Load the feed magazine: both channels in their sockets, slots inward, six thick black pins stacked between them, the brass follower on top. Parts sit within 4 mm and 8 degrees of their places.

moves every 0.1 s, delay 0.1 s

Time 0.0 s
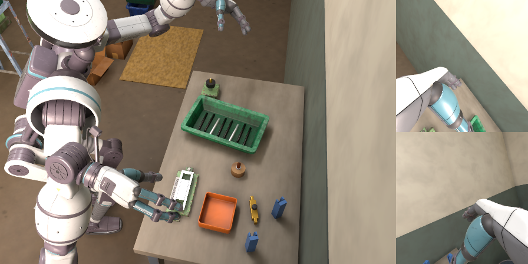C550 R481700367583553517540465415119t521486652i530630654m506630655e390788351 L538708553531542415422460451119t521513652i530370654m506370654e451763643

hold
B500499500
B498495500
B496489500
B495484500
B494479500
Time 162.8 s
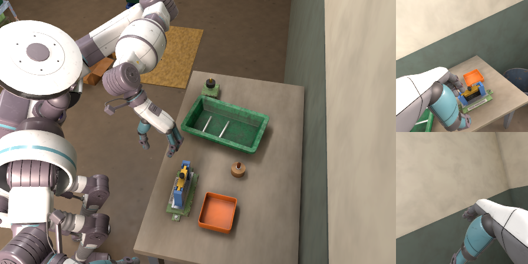C550 R471700310583553517540465415119t521486652i530630654m506630655e380788295 L470731424493599485403497524060t521482653i534402655m509402655e467686554

hold
hold
hold
hold
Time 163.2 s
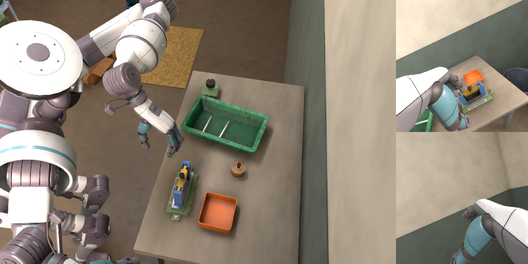C550 R471700310583553517540465415119t521486652i530630654m506630655e381788295 L470731424493599485403497524060t521482653i534402655m509402655e467686554

hold
hold
hold
hold
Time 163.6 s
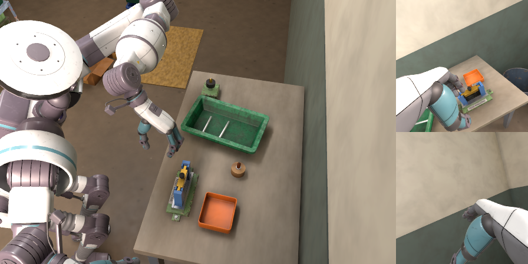C550 R471700310583553517540465415119t521486652i530630654m506630655e381788295 L470731424493599485403497524060t521482653i534402655m509402655e467686554

done
